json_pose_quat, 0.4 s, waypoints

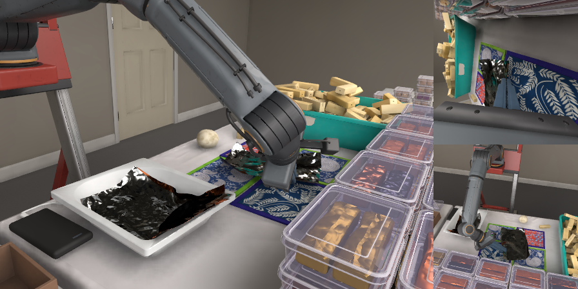R 789 204 28, -12 75 -65, 9 -64 -76, 2. Camera 1018 -476 352, -50 79 -34, 84 55 4
{"arm": {"position": [0.789, 0.204, 0.028], "rotation": [0.417, -0.906, -0.064, 0.035], "gripper": 0.002}}

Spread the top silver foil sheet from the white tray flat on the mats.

{"arm": {"position": [0.789, 0.205, 0.024], "rotation": [0.345, -0.936, -0.066, 0.027], "gripper": 0.014}}
